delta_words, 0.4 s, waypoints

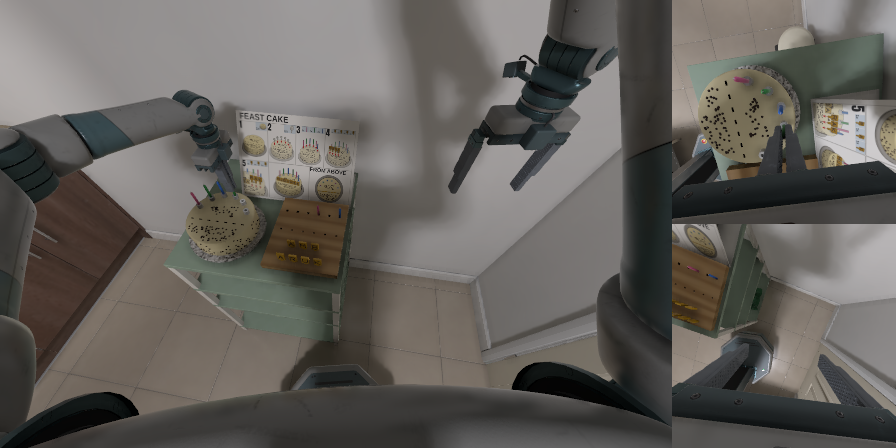R 322 379 381, 0 100 -1, 100 0 6, 128. L -340 573 567, 0 100 0, 16 0 99, 6. Base. Camera 712, 0 81 59, 100 0 0

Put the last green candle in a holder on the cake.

R right 0 L down 1 tipaway 0 open 22 B500500500
